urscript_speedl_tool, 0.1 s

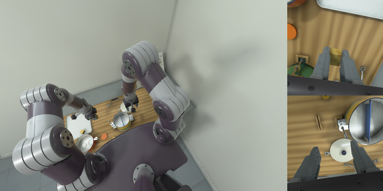R -85 670 318, -1 100 0, -89 -1 -45, 60. L -389 760 273, -1 100 0, -41 0 91, 23. Base. Camera 890, 0 85 53, 100 0 0

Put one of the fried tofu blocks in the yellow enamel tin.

speedl(in_tool([0.028, -0.273, 0.061, -0.01, -0.03, -0.13]), a=5) # right
rq_move(91) # right
speedl(in_tool([-0.253, -0.098, -0.072, -0.03, 0.02, -0.09]), a=5) # left
rq_move(194) # left
set_base([0.000, 0.000, 0.00])
